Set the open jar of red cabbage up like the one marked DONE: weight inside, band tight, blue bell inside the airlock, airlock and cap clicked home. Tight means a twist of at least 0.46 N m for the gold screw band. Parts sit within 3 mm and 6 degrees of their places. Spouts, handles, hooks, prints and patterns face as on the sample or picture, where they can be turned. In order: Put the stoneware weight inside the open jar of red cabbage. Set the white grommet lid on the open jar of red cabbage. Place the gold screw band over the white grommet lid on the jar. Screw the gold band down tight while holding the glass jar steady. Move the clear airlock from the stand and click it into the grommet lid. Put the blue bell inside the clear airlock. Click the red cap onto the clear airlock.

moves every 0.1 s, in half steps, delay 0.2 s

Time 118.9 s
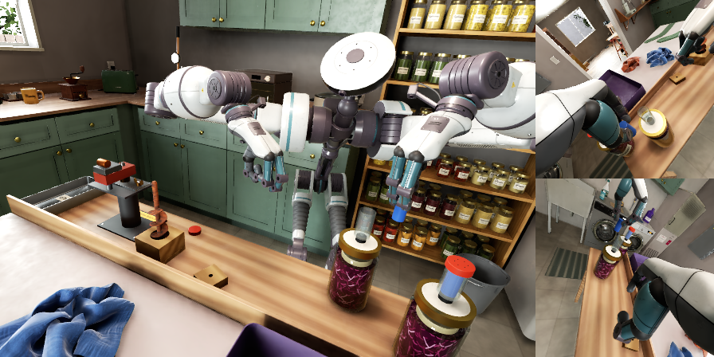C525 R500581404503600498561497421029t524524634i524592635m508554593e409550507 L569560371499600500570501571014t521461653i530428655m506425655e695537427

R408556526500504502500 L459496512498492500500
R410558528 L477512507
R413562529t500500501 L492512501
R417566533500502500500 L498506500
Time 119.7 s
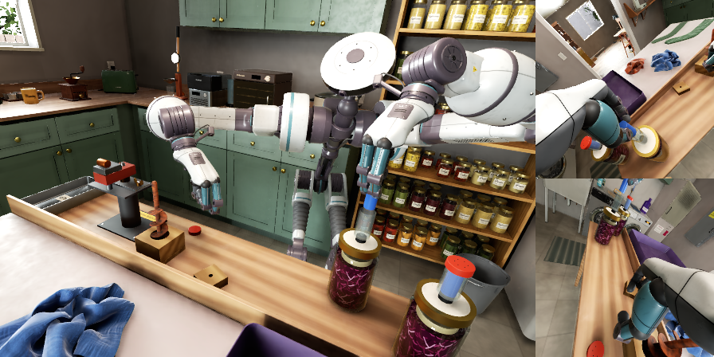C525 R462607417502600498559497419029t524524634i524592635m508554593e405570541 L557558374499600499564501577014t521461653i530428655m506425655e683529423

R469576546
R476566537
R483552526
R490538517
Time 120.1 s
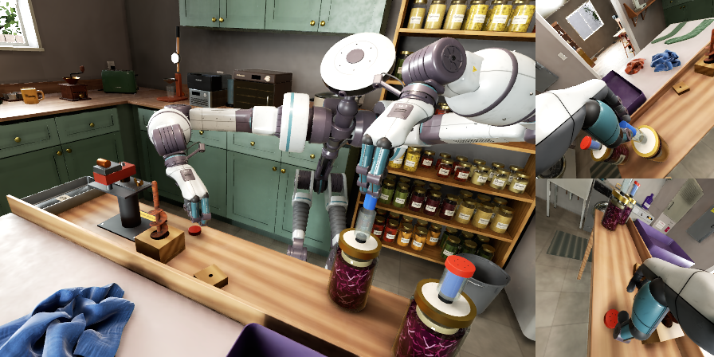C525 R454623427501600498559498419029t524524634i524592635m508554593e408576556 L557558374499600499564501577014t521461653i530428655m506425655e683529423

R495522509
hold
hold
hold
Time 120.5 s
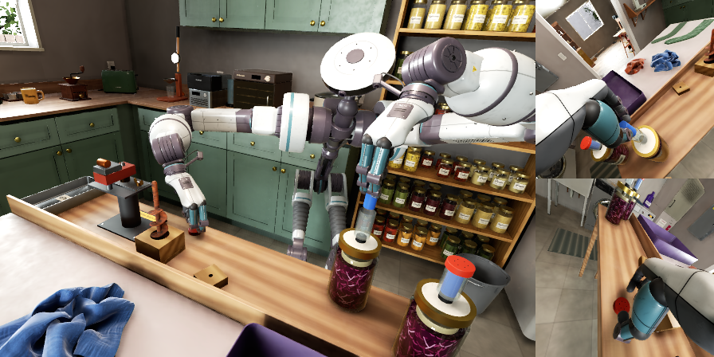C525 R452630430501600498559498419029t524524634i524592635m508554593e409578561 L557558374499600499564501577014t521461653i530428655m506425655e683529423

L498510500
L498520500t502490497m500504498
L500528498
L500528498
L500528500
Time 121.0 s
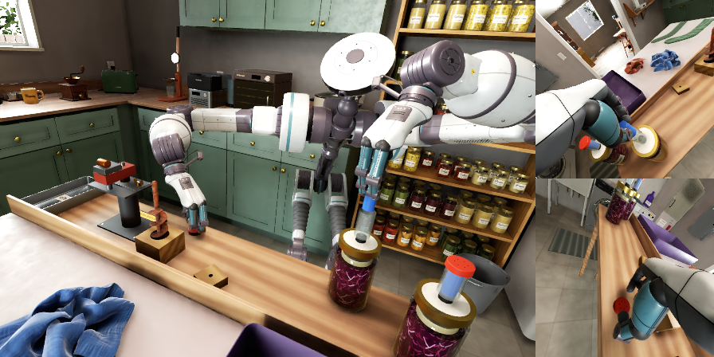C525 R452630430501600498559498419029t524524634i524592635m508554593e409578561 L557559374499600499564501577014t521461653i530428655m506425655e683530423

L500526502e504508500
L500524502e506504501
L500520500
L500512500
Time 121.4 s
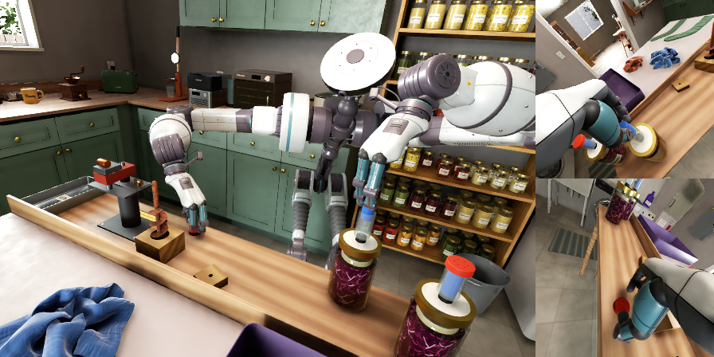C525 R452630430501600498559498419029t524524634i524592635m508554593e409578561 L557565374499600499564501577014t522461653i530427655m506426654e684533422

hold
hold
R498512500 Lt501493498i500504499m500502499
R496526500 L500498500t500498500i500501500m500501500
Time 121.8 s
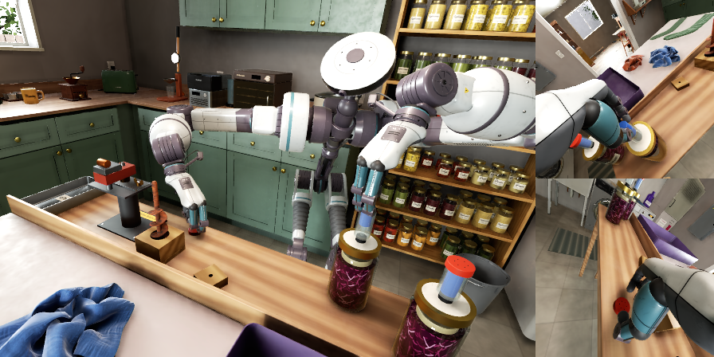C525 R452630430501600498559498419029t524524634i524592635m508554593e409577561 L557568374499600499564501577014t522461653i530427655m506426654e685534422

R496528500 Lt500501500i500499500m500499500
R498520500 L500496500
R500510500 L500490500t500501500i500499500m500499500
R500504500 L500480500m500499500
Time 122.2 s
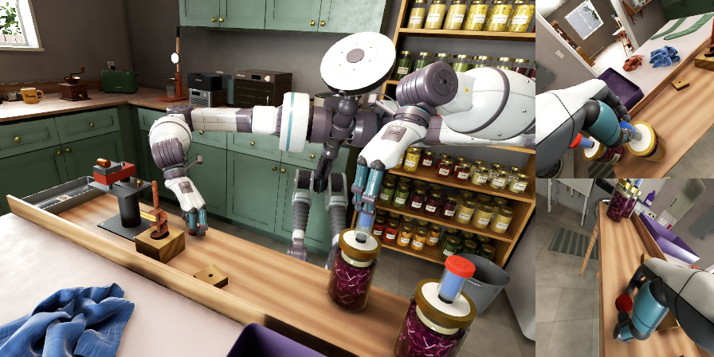C525 R451634430501600498559498419029t524524634i524592635m508554593e409578561 L557568374499600499564501577016t522462653i530426655m506425655e685534422

L500470500t500503500i500497500m500497500
L500466500t500506500i500491500m500492500
L500476498t500509500i500488500m500490500
Lt500510500i500487500m500489500
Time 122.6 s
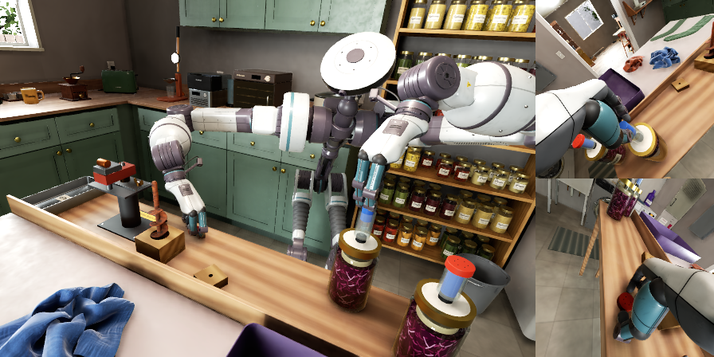C525 R451636430501600498559498419029t524524634i524592635m508554593e409578561 L557564374499600499564501577019t522463653i530425655m506423655e684532422

L500500500t500508500i500491500m500491500
Lt500504500
hold
Rt500501500i500498500
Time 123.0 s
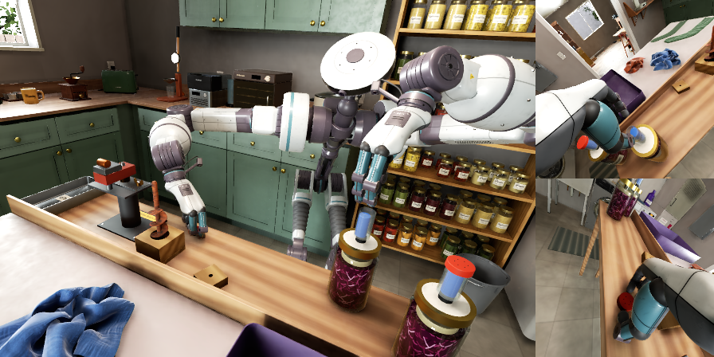C525 R451636430501600498559498419029t524524634i524592635m508554593e409578561 L557561374499600499564501577043t522474653i530411655m506411655e684531422

Rt500504500i500495500
hold
Rt500505499i500495500
Ri500495500
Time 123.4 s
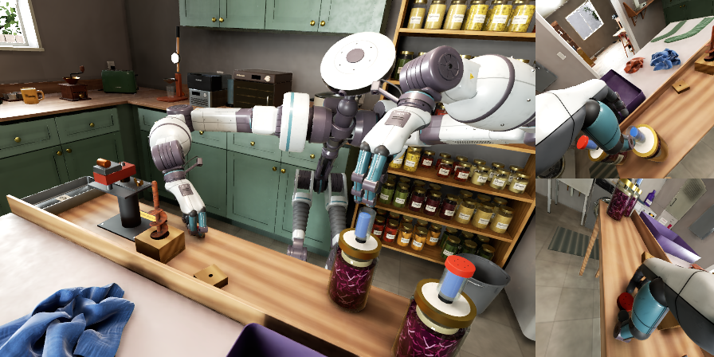C525 R451635430501600498559498419025t524526634i525589635m508554593e409578561 L557561374499600499564501577046t521476653i530409655m506408655e684531422

Rt500503500i500495500
Rt500499500i500499499m500500499
R500504500t501503499i501496498m500500497
R500506500t501507498i501493497m500499496
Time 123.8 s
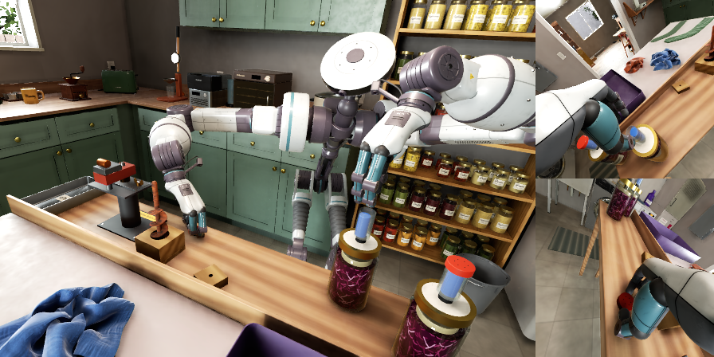C525 R451635430501600498559498419020t524529634i525585636m508554593e409578561 L557561374499600499564501577046t521476653i530409655m506408655e684531422

R500508500t501509497i501492497m500500496
R500508500t501509497i502490497m500500496
Rt501509498m500500496
Rm500500496
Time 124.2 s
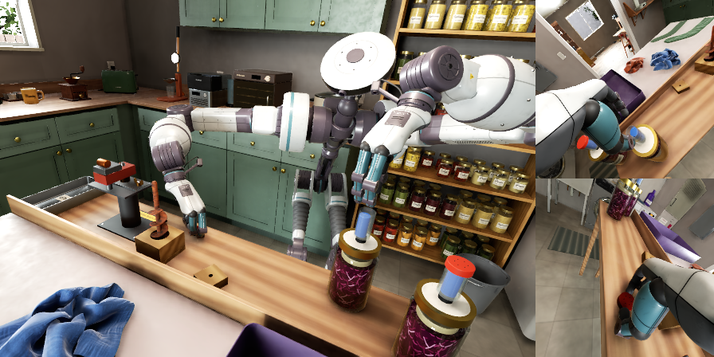C525 R451636430501600498559498419019t524530632i526584634m509554589e409578561 L557561374499600499564501577046t521476653i530409655m505408655e684531422

Rm500500496
hold
Rm500500496
hold
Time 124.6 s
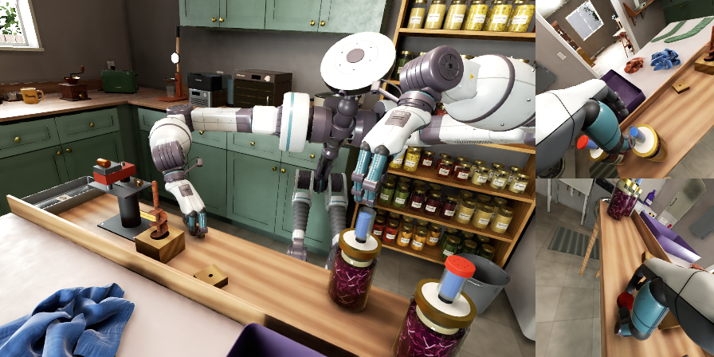C525 R451636430501600498559498419018t524531633i526584634m509554584e409578561 L557561374499600499564501577046t521476653i530409655m506408655e684531422

Li500499500
Ri501490497m500501498 Lt519493500i500488500m500494502
Lt551467491i502458495m500478504
Lt564442472i506430477m500436495
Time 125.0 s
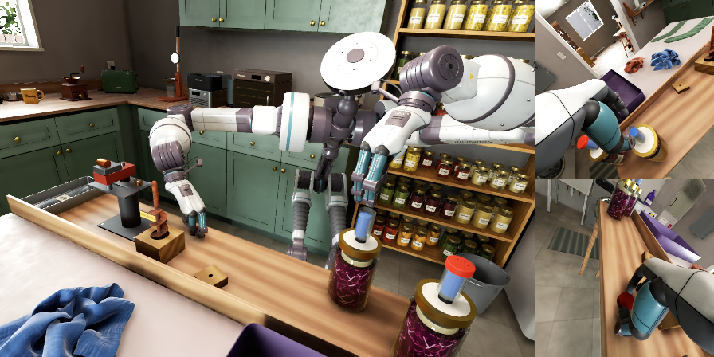C525 R451636430501600498559498419018t524531633i526584634m509554581e409578561 L557561374499600499564501577047t522475654i530408655m506408655e684531422

Lt545424452i507434469m501416475
Lt502423444i505458472m501437475
Li502482485
Lt487479484m500488489
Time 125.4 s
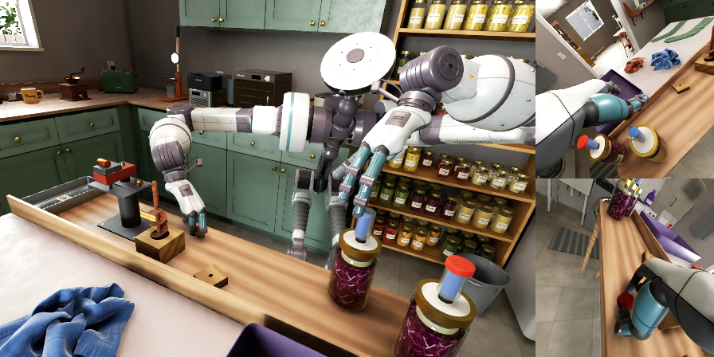C525 R451636430501600498559498419019t524531633i526584634m509555579e409578561 L557561374499600499564501577055t592409619i536335632m506333645e684531422

Lt495500502i496511511m500503502
Lt497519513i489547532m499553522
Lt486536517i489586534m500611505
Lt471550510i494598518m502616459
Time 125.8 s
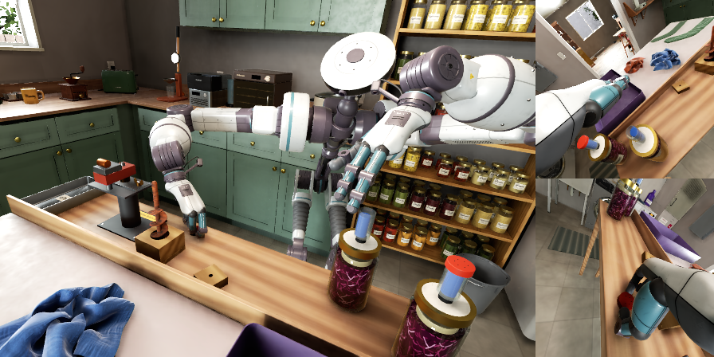C525 R451636430501600498559498419019t524531633i526584634m509555579e409578561 L557561374499600499564501577030t576376595i535332629m506319635e684531422

Lt461553495i498565503m503572444
Lt471535493i500530496
Lt483521495i500506498m501504489
Lt492504495i501503499m501501493
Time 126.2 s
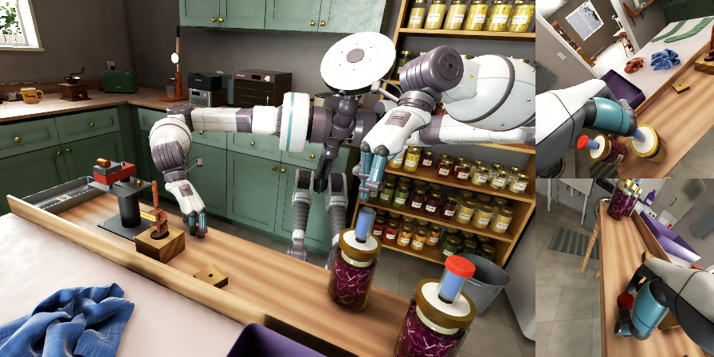C525 R451636430501600498559498419019t524531633i526584634m509555579e409578561 L557561374499600499564501577000t544432606i525432656m508444604e684531422

L500504498500500502500t498502497i500503499m500500494
L504514498493502507500t497502497
L510526497487502509500i500503499
L512534499483502512500i500503499e544530515
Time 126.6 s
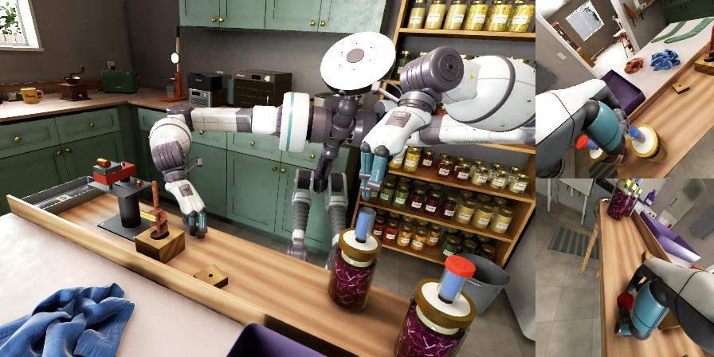C525 R451636430501600498559498419019t524531633i526584634m509555579e409578561 L557561374498600498564503577000t532443601i525436655m508446594e684531422

L508536499485504512500i500503499e538528514
L504530500i500503500
L500522500
L498518500
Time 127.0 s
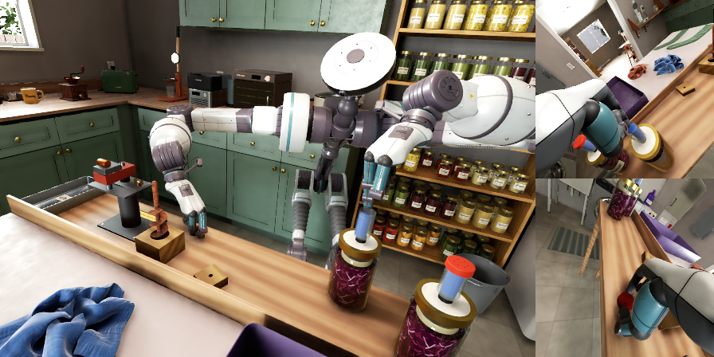C525 R451636430501600498559498419019t524531633i526584634m509555579e409578561 L558568373491599488565516574000t529445600i526439654m508446593e691537425

L498514498
L500508498
hold
L502504500500500500500
